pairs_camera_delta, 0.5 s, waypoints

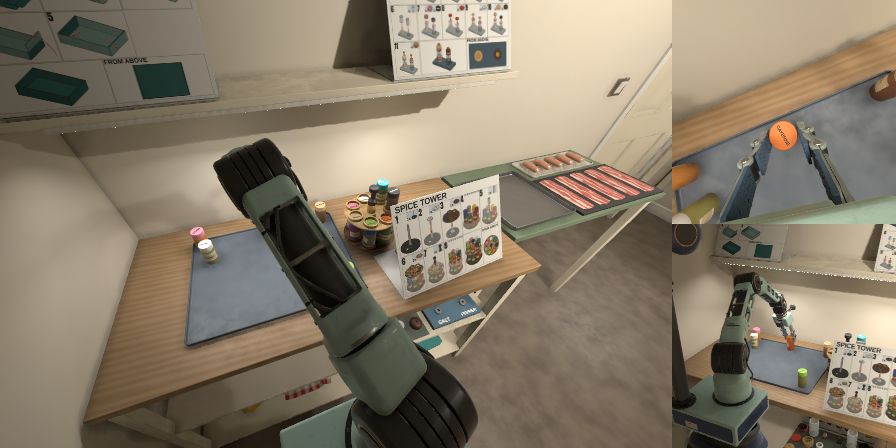R -268 -17 949, -7 39 92, 98 -13 13, 43. Base. Head -20 43. Camera 1577, 0 -73 -68

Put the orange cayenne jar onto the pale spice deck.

position x=+10 y=-13 z=-14 grip=-10 | base forward=+0 left=+0 turn_left=+0.0 | head pan=+0.1 tilt=+0.0
